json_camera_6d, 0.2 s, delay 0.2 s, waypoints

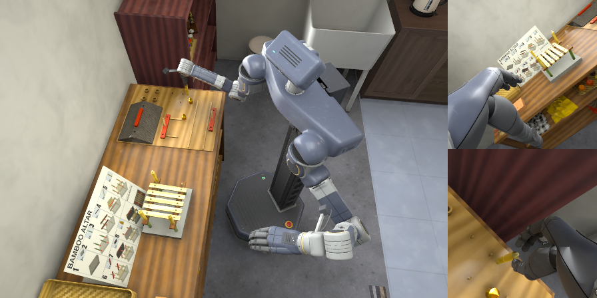R -218 -385 1718, 0 53 85, -14 -84 53, 21, tips 15 29 125, 24 65 125, 6 65 126, -10 40 66, -21 39 59. L 149 295 969, -23 46 86, 94 34 7, 96, tips 15 12 123, 21 -106 124, 4 -106 125, -13 -107 122, -28 -104 102. Base. Camera 1374, 0 -53 -85
{"right": {"position": [-0.218, -0.385, 1.718], "rotation": [-0.991, 0.117, -0.070, -0.136, -0.840, 0.525], "gripper": 0.021, "thumb": [0.015, 0.029, 0.125], "index": [0.024, 0.065, 0.125], "middle": [0.006, 0.065, 0.126], "ring": [-0.010, 0.040, 0.066], "little": [-0.021, 0.039, 0.059]}, "left": {"position": [0.149, 0.295, 0.969], "rotation": [0.263, -0.819, 0.509, 0.937, 0.342, 0.067], "gripper": 0.096, "thumb": [0.015, 0.012, 0.123], "index": [0.021, -0.106, 0.124], "middle": [0.004, -0.106, 0.125], "ring": [-0.013, -0.107, 0.122], "little": [-0.028, -0.104, 0.102]}, "base": [0.000, 0.000, 0.000]}

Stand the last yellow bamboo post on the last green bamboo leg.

{"right": {"position": [-0.218, -0.371, 1.742], "rotation": [-0.990, 0.122, -0.071, -0.141, -0.839, 0.525], "gripper": 0.020, "thumb": [0.015, 0.029, 0.125], "index": [0.024, 0.064, 0.125], "middle": [0.006, 0.065, 0.126], "ring": [-0.010, 0.040, 0.066], "little": [-0.022, 0.040, 0.059]}, "left": {"position": [0.149, 0.296, 0.969], "rotation": [0.263, -0.814, 0.518, 0.937, 0.343, 0.064], "gripper": 0.096, "thumb": [0.015, 0.012, 0.123], "index": [0.021, -0.106, 0.124], "middle": [0.004, -0.106, 0.125], "ring": [-0.013, -0.107, 0.122], "little": [-0.028, -0.104, 0.102]}, "base": [0.000, 0.000, 0.000]}
